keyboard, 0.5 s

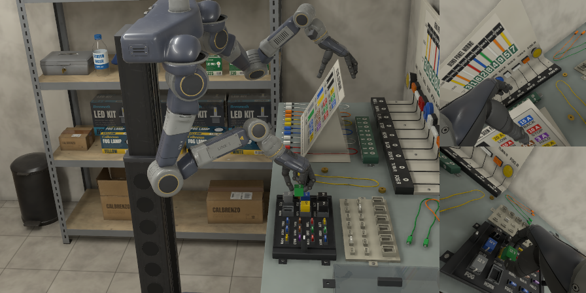R 195 932 1638, 6 100 0, 99 -6 -12, 25, tips 15 27 124, 23 67 125, 6 67 125, -10 42 56, -22 42 51. L 373 712 2029, 0 100 0, -99 0 13, 96, tips 15 12 123, 21 -106 124, 4 -106 125, -13 -107 122, -28 -104 102. Base. Camera 1035, -2 43 90, 100 5 0

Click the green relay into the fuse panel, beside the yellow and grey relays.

R> a30 f35 s6 x15
